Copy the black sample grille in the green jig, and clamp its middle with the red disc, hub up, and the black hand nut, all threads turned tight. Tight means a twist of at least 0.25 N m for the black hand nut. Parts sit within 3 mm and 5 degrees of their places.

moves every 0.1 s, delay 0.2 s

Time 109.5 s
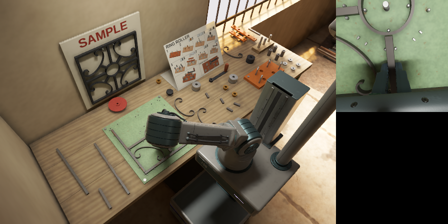C552 R498776412495599509578499562011e497651349

R500504499
R501502499
R502502498499500500500
R502502498498500498500
R501503500496500497500
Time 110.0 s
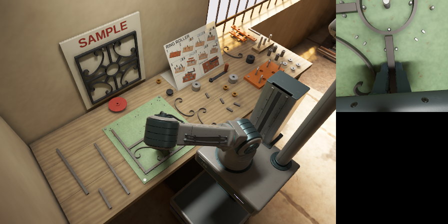C552 R498779411494599509578499563011e496653349

R501503500495500496500
R500503500496500497500
R500503499497500497500
R500503500498500498500
hold
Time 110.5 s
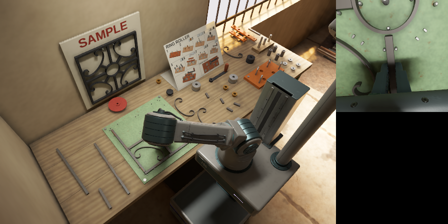C552 R498780411500600502578499563011e494654353

R500500500499500500500
hold
hold
R500500500500500500510
R500500500500500500508
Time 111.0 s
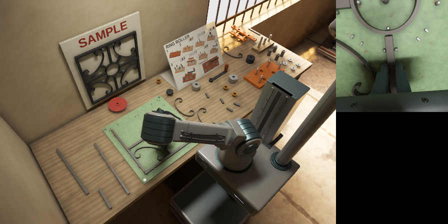C552 R498781411501600500578499563011e494654354

hold
hold
R500498500
R500490500
R502481501
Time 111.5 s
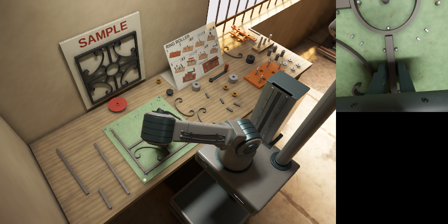C552 R498781411501600500578499563019e494654354

R510477508
R520478516500499500525
R532485527500498500500
R542493534500498500500e496497537
R547500540500498500500e490505546
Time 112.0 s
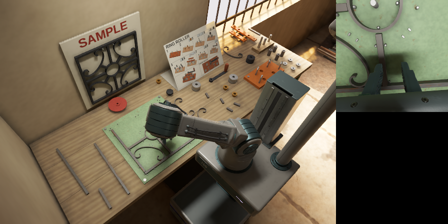C552 R506771417501600500577499564044e498646359

R549504541500497500500e489511553
R551504540500497500500
R552504538500497500500
R553502537501497500500
R554500536501497499500
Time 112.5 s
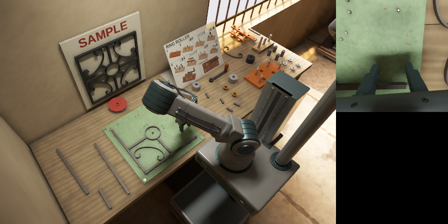C552 R532772437500600500574500567044e495650387

R555499535500497499500e511514559
R555499534500497500500e515515559
R556498534500497500500e521513558
R557497533501497499500e527511555
R557496532501497499500e531511552
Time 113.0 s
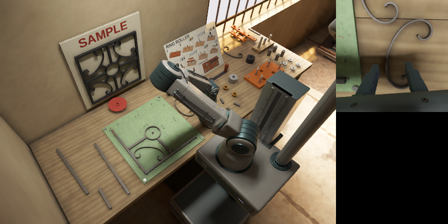C552 R560772454500600500570500571044e502657418

R556496531500497500500e534511549
R554496529500497500500e535511544
R550496526500497500500e534510537
R539496520500497499500
R527497514
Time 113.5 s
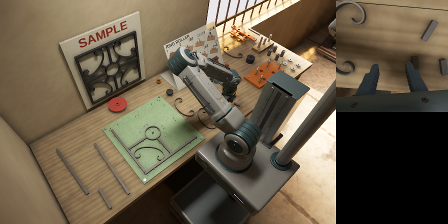C552 R589770469500600499566500575044e519662443

R513499507
R504500503501500500500
R500500500
hold
R500501500500500500480
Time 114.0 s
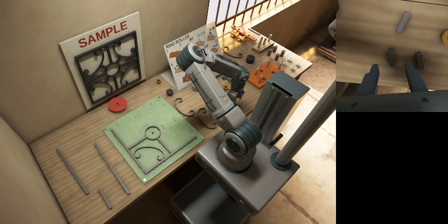C552 R596769473501600500565500576044e525663447

R500509500
R501518499
R501523499
R500524499e501518509
R500519499
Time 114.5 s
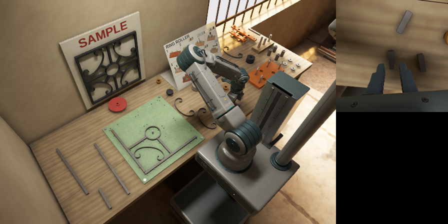C552 R596775473501600500565500576024e526667450

R500514499
R500508500
R500504500
hold
hold
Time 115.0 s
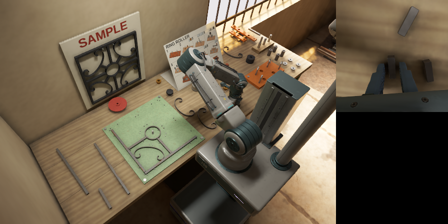C552 R596782472501600500565500576024e526672452

R500500500500500500476
hold
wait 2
R500499500
R500490500
R498480499500501500500
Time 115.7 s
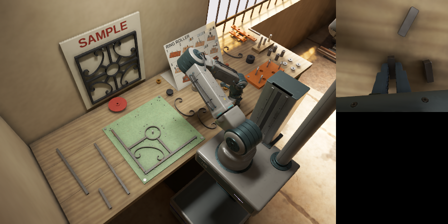C552 R596782472501600500565500576011e526672452

R488474494500503500500
R476475488501506501500
R460483482501510501500e470480466
R449493476501513502500e465485460
R442501473501515502500e463489456
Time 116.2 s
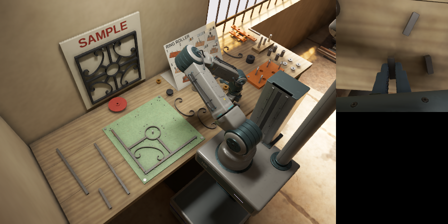C552 R590772469500600501569499572011e519662442

R440505472502515502500e467489453
R440506472502515502500e468489449
R439506471502515502500e472489445
R440504471502515502500e477488443
R440503470502515502500
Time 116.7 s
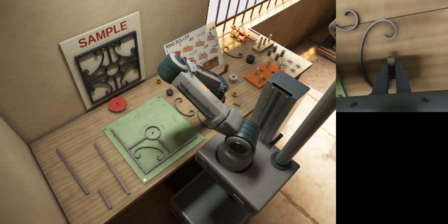C552 R559773456498600505586499551011e501656416

R441501469501514502500
R441500469502514501500
R442498469502514501500
R442497468502514501500
R442495468502514501500e508486449
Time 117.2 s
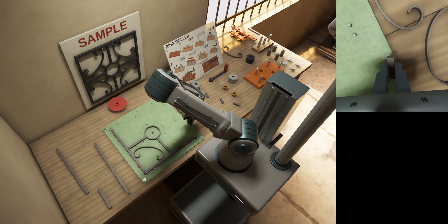C552 R529774441498600510596499527011e496648386

R443494468502514501500e508491449
R443494468502513500500e506498448
R444494468502513500500e503507447
R448497470503513500500
R454501473502512500500
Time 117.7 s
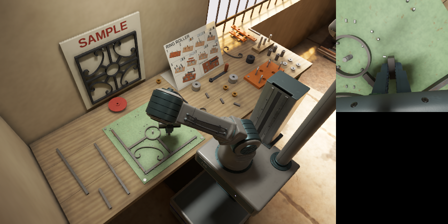C552 R498771425500599514600499504011e499645358

R467508481501508500500
R480511489501505500500
R492509495
hold
hold
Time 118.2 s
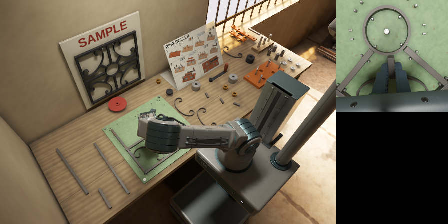C552 R480774416503598518599499489011e497654345

hold
hold
hold
R500503501
R500506501
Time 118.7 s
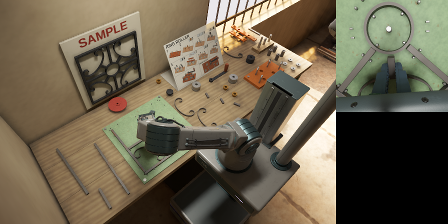C552 R480774415502598518599500489011e497654345

R500507500
R500506499
R500504499
R500502498499500500500
R500502499496500501500
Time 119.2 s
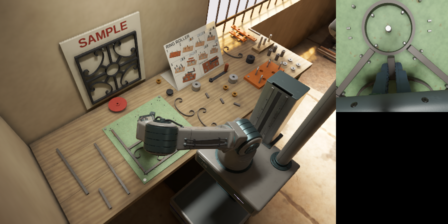C552 R480777415503598518599499489011e495655346

R500503500492500501500
R500504501488500501500
R499504500488500501500
R500504500492500501500
R500503499
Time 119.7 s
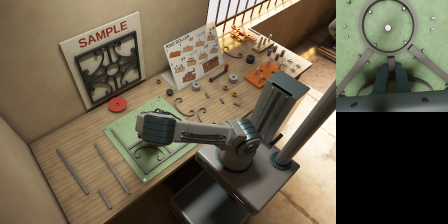C552 R480779415501600503599499489011e493654356

R500502499
R500502500
hold
hold
R500501500500500500510
R500501500500500500508
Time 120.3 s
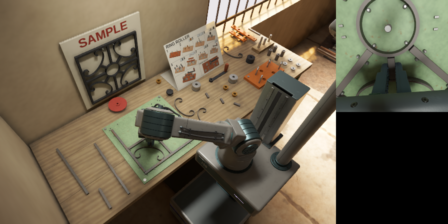C552 R480780415500600501599500489011e493654358

hold
hold
R500495500e502498495
R500488500
R497480496
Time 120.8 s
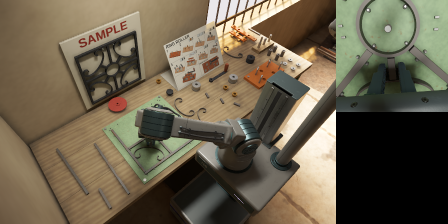C552 R480780415500600501599500489019e493654358

R492475490
R483476480500499500500
R475481469500497500500
R468487462500497500525e511501467
R465492458500497500500
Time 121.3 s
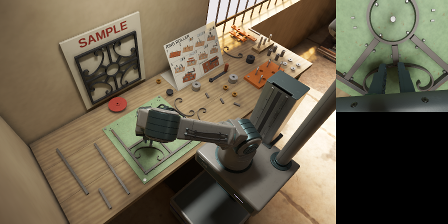C552 R475770409500600501599500490019e499648349

R464494458500497500500
R466495460499497500500
R472496467499497500500
R479498476
R488498486500499500500
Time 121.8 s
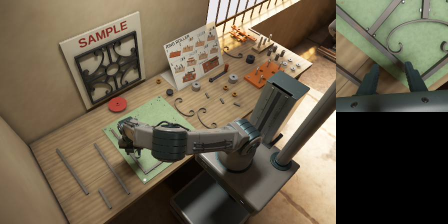C552 R457766389500600500600500495044e502652336

R495499494
hold
hold
B501500499
B510500491
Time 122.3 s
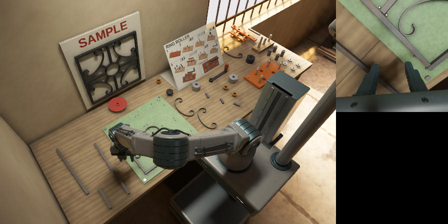C552 R453765384500600500600500497044e503653334

B525499478
R498501500 B540499463
B548498457
B547498459
B537499467
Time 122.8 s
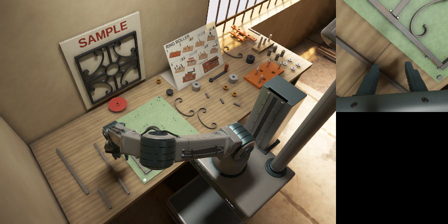C552 R442765387500600500599500488044e487653333

B520500483
hold
hold
hold
R499500499
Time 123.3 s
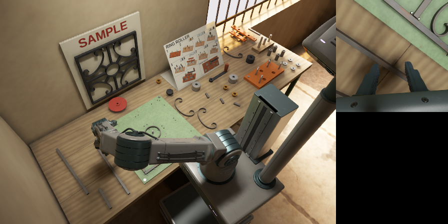C552 R435765390500600500598500482044e476653334

hold
hold
hold
R493500493500495500500
R485501484500488500500
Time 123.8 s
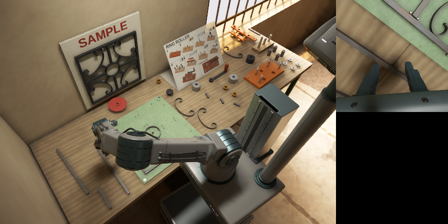C552 R435765390500600500598500482044e477653333

R474502472500479500500
R466502463500473500500
R460502457500468500500
R457502454500466500500e496517488
R458502455500466500500e495519489
